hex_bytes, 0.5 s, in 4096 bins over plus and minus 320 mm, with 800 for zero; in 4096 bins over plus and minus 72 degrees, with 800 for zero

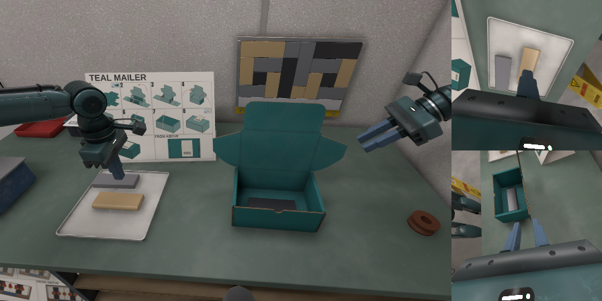R 339 314 416, -70 71 7, 9 -1 100, 25. L -275 397 391, 0 100 1, -6 1 -100, 0. Base. Camera 1384, 0 63 78, 100 0 0

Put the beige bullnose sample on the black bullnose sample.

800800800800800800C5F74A84391D8008008007CB800800800
